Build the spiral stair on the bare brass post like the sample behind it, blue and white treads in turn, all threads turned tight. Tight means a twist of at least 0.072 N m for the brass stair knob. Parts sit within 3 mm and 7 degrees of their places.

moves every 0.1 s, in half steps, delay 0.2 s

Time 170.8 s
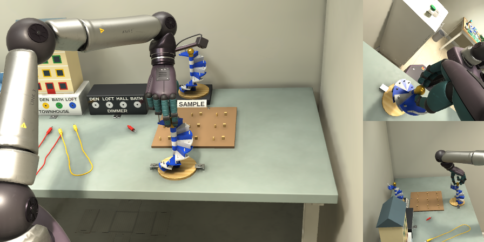C530 R482648510500600501506501400025t514527624i524566625m507566625r490541563l478540557e412579481

R501494496500382500500r500500502
R501496496500378500500r500500502l501500501
R501498498500378498500
R500498498500378498500r500499501
R500500498500378498500
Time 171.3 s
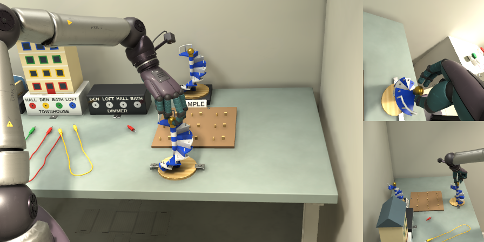C530 R483647510499600500579501439024t515527624i524566625m507566625r490541566l479540559e402564464

R500500498500378500500
R500500498502382500500
R500498498502390500500
R500498498502400500500
R501496498502410500500
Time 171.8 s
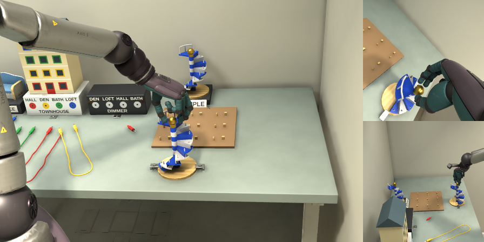C530 R483648510499600499597501524024t515527624i524566625m507566625r490540566l479540559e406553442

R501496498502420500500
R503496497502428500500
R501496498502430500500
R501498498502430500500
R501498498502428500500
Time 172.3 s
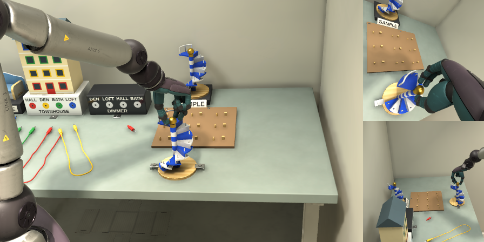C530 R483648510500600499566501575024t515527624i524566625m507566625r490540566l479540559e415551432

R501498498502426500500
R500498500500414500500
R500496500502398500500
R500498500502384501500e584528523
R500498500502378501500
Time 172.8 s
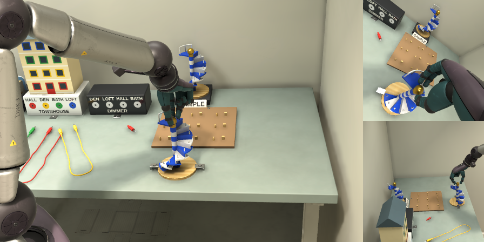C530 R483647510501600499512501599024t515527624i524566625m507566625r490540566l479540559e426553430

R498500499500378502500
R498500499500378500500
R497500497500378500500
R499500496500378500500
R499504496498382500500
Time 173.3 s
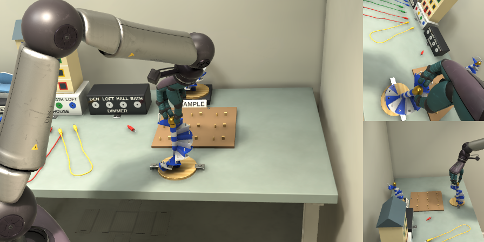C530 R483647511501600501429500571024t515527624i524566625m507566625r490540566l479540559e445562438

R499506496498388500500t500502500i500499500m500498500
R497508497498406500500t500505500i500496500m500495500
R498506499498428500500
R498502499500454500500t500504500i500496500m500495500
Rt500499500i500498500m500495500
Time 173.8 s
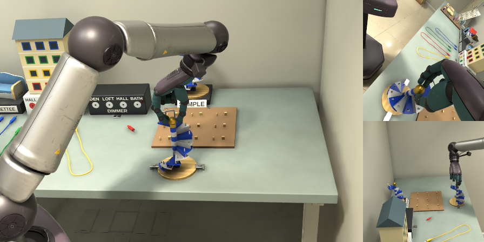C530 R482648511500600501400500501018t515530624i524563625m507562625r490540566l479540559e457573448

R499500496500506500500t500501500i500501500m499500500
R500500498500532500500t500507498i499498499m500499499r500500499
R501500498500560500500t501512497i499496499m500497498r500500497l500500497e482472476
R501500498500584500500
R499498496500604500500t502511497i499495499m500496498r500500497
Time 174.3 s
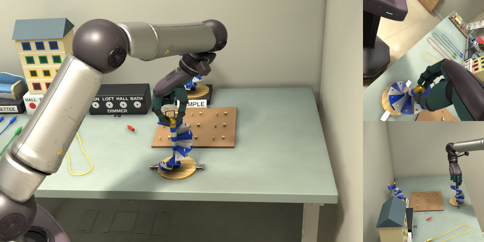C530 R482649511500600501400500507015t514531624i523563625m506560625r490540565l479540558e457573447

R499498496500616500500t502512496i499494498r500500497l501501498
R499498496500620500500t503513496i499493498m499495498l501501498
R500498498500622500500r500500497l501501498
R500498498500622500500r500500497l500500498
R500498498502622500500l500500498
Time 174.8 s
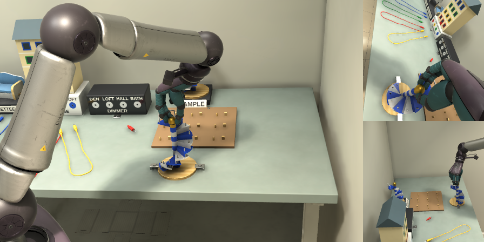C530 R483649511500600499437501578014t514532624i523562625m506559624r490540561l479541554e444561437

R499498496501622498500t503514496m500497499r500501497l500500498
R499498496501622498500
R500498498500612498500
R500498498500594498500r500501499l500501499
R500498498501580498500
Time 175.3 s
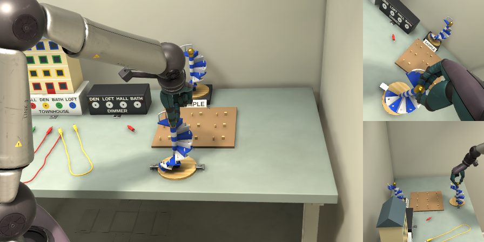C530 R483649510500600499522501597013t515532624i524562625m506558624r490541557l479541552e425553430

R498498499501574498500
R498498499501572498500m500498499r499502499
R498498500500570500500
R500498500500570500500
R500500500500576498500
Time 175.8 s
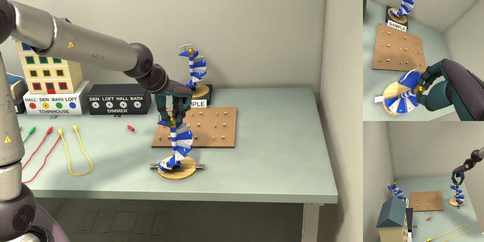C530 R483649510499600499572501570013t514532624i524562625m506559624r490543556l478542551e414552433

R500498500500584498500e449514560
R500498500500592498500
R500498500500604498500
R502498500498614499500
R502498500498620499500
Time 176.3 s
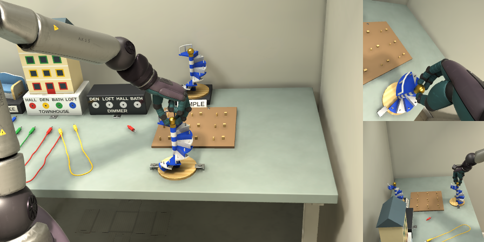C530 R482649510499600500599501514013t514532624i524562625m506559624r490543556l478542551e404555445

R502498500498622499500
R500498500498622499500
R500498500498622499500
R501498498498622500500
R501498498500622500500
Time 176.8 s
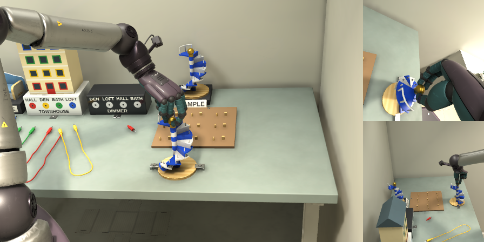C530 R482649510500600500572500431013t513532624i523562625m506559624r490543556l478542551e400567469

R501498498500616502500
R501498498500606502500t503509498i499496499m500498500
R501498498499584502500t501502500i500499500m500499500
R501498498499562502500t500498500i500501500m500501500
Rt501497500i500504500m500504500
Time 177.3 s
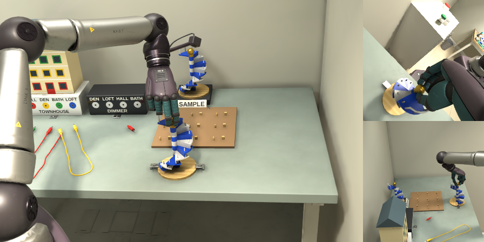C530 R482649510500600501498501400015t513531624i523562625m506559625r490543556l478542551e412581483

R500500498500516500500t501496500i500504500m500504500
R499500496
Ri500501500m500503500r500499501l500499501
Rt501500500r500499502l500500503
R500498498500494502500t502500500m501502500r500498506l500499503
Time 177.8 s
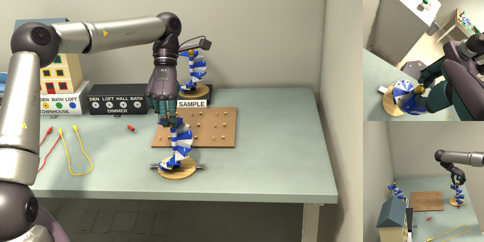C530 R482649510500600500483500401023t513527624i524566625m506564625r490543556l478542551e415583485

R500496498500478502500m501502500r500499504l501498506
R500494498500454500500
R499492496502428500500r500498503l500500503
R499492496502406500500i500501500r500498503l500500502
R501492496500392500500r500499503
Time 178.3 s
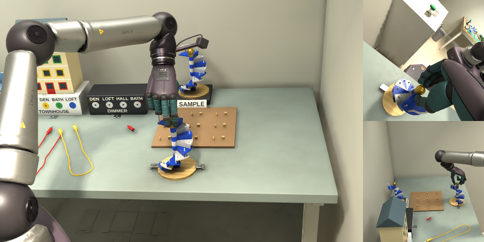C530 R482648510499600500505500400025t515527624i523566625m507567625r490540562l478539558e411580482

R501494496500384498500
R499496496500380498500r500501501l501500501
R499498496500380498500r500501501
R500498498500380500500r500501501
R500500498500380500500
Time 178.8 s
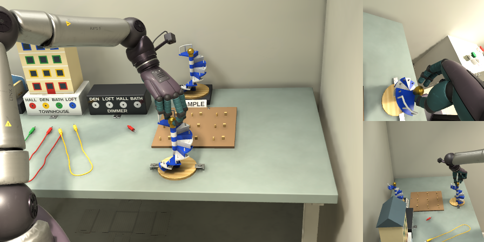C530 R483647510499600500578501438025t515527624i523567625m507567625r490540565l479539560e400565466

R501500498500378500500r500500501
R500500498502382500500
R500498498502390500500
R500498498502400500500
R501498498502410500500
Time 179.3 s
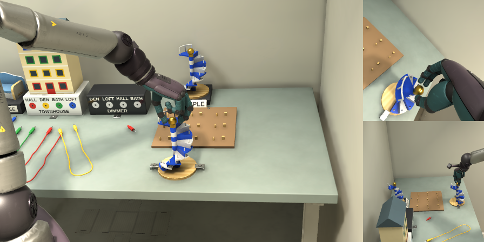C530 R483648510499600499598501522025t515527624i523567625m507567625r490540566l479539560e405554443

R501496498502420500500
R503496497502426500500
R501496498502428500500
R501498498502428500500
R501498498502428500500
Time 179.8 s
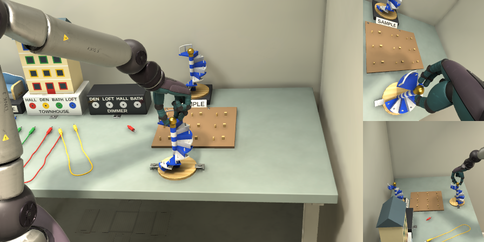C530 R483648510500600498567501574025t515527624i523567625m507567625r490540566l479539560e414552432

R502498500502426500500
R500498500502412500500
R500496500502396500500
R498498500502384501500e582526524
R500498500502380501500
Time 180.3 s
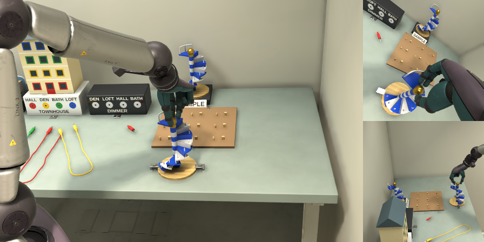C530 R483648510501600499513501599025t515527624i523567625m507567625r490540566l479539560e426553431

R498502499500380502500
R499504496500382500500
R497506497500394500500
R499506496500412500500t500505500i500495500m500496500
R499504496498434500500
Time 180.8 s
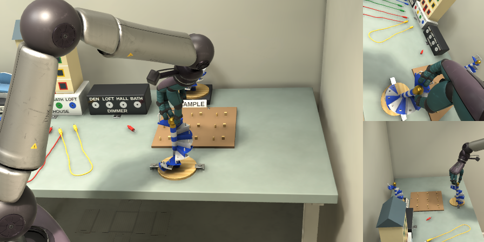C530 R483648511501600500432500573025t515527624i523567625m507567625r490540566l479539560e444561438

R499502496498456500500t500505500i500495500m500496500
R498500499498474500500t500499500i500499500m500496500
R498500499500492500500m500496501
R500500498500514500500m500496501
R501500498500536500500t500502500i500499500m499500500
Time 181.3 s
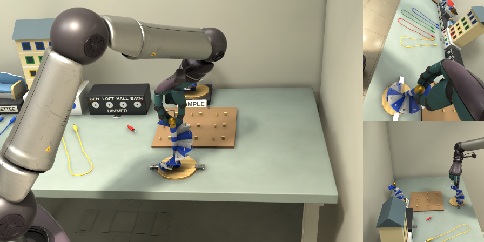C530 R482649511500600500412500547018t515529625i524563626m507561625r490540566l479539560e451566442

R501500496500564500500t501510498i500495499m499497498r500500499l500500499
R501500496500588500500t501514496i499493498m500495497r500500497l500500497
R499498496502608500500t502514496i499492498m500494497l501500497
R499498496502616500500t503516495i498492497m500493497r500500497
R500498498500620500500t503518494i498490497r500500497l501501498
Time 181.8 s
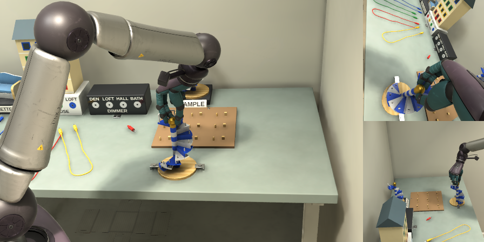C530 R483649511500600499443501582014t514532624i524562625m506559625r490540564l479539557e442560436

R500498498500620500500t504521493i498489496m500492496l500500498
R500496498500612498500t504523492i498488496m499491496r500500497l500500498
R499496496501600498500t505524491r500500497l500500498
R500498498501590498500m499491496l500501498
R500498498501582498500i497487495r500501498l500501498
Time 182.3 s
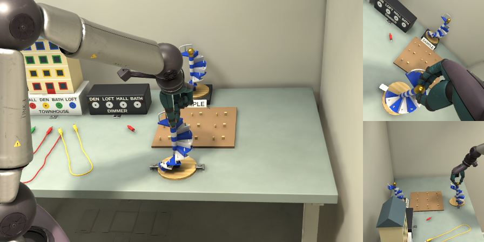C530 R483649510500600499525501597012t514532624i524561625m505558624r490540560l479540554e424553431

R500498500500574498500
R500498500500570498500r500501498l500501498
R500498500500570500500
R500498500500574498500e447506544
R500498500500576498500m501493497r499502499
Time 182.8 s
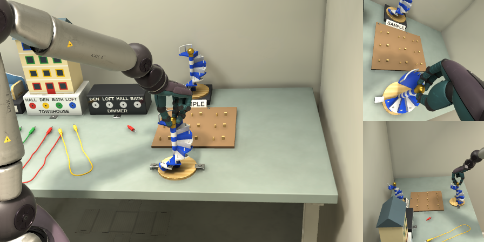C530 R483649510499600499573501568012t513533624i524561625m505557624r490541557l478541551e413552433

R500496500500584498500
R501496498500598498500
R501496498500602498500
R500496500497590497500t509523491r500501500
R500496500498576499500
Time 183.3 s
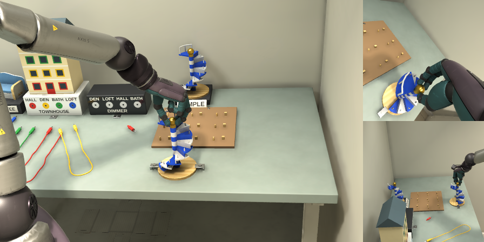C530 R483649510499600500600501509011t510533624i524561625m507558624r490542556l478542551e403555447

R500496500498566499500t512523491
R500496500500562500500e483536566
R500496500500560500500
R500496500500558500500t513523491
R500496502498552500500
